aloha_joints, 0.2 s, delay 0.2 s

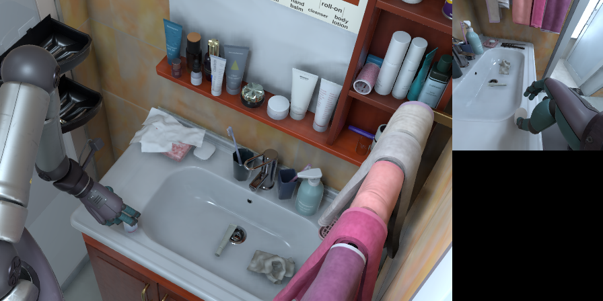R joints -49 73 6 101 105 -51 34, 400 219 229, 45 9 -89, 16 -99 -2, 49, tips 15 15 124, 24 79 126, 7 78 125, -10 40 66, -21 39 60. Torso joints 938. Camera 113 -543 1542, 37 47 -80, 82 -57 4
[-0.858, 1.268, 0.113, 1.759, 1.826, -0.892, 0.599, 0.51, 0.015, 0.015, 0.124, 0.024, 0.079, 0.126, 0.007, 0.078, 0.125, -0.010, 0.040, 0.066, -0.021, 0.039, 0.060, 0.938]

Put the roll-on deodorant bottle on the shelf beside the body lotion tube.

[-0.877, 1.302, 0.134, 1.752, 1.833, -0.906, 0.585, 0.50, 0.016, 0.015, 0.124, 0.024, 0.079, 0.126, 0.007, 0.078, 0.125, -0.010, 0.040, 0.066, -0.021, 0.039, 0.059, 0.938]
